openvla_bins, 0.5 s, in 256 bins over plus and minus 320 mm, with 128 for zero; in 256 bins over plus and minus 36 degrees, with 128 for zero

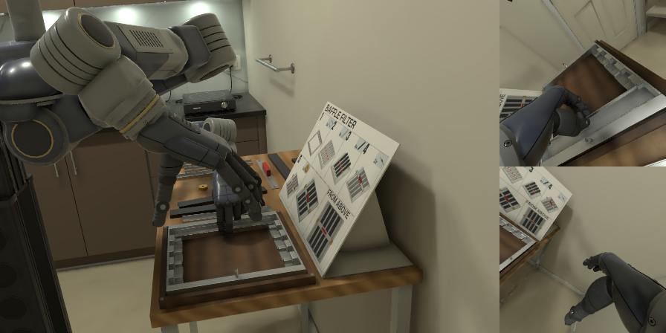R -56 57 542, 7 94 34, 98 -12 14, 96, tips 15 -12 123, 21 106 124, 4 106 125, -13 107 122, -28 104 102. L -58 147 1026, 7 93 36, -16 -35 92, 0, tips 15 -41 124, 24 -55 125, 7 -55 125, -11 -43 56, -22 -42 51. Base. Camera 1370, -7 -94 -34

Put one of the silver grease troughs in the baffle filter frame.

128 128 128 128 128 128 255 128 128 128 128 128 128 128 128 128 128 128 128 128 128 128 128 123 126 128 128 128 9 128 129 128 128 128 128 128 128 128 128 128 128 128 128 128 128 128 128
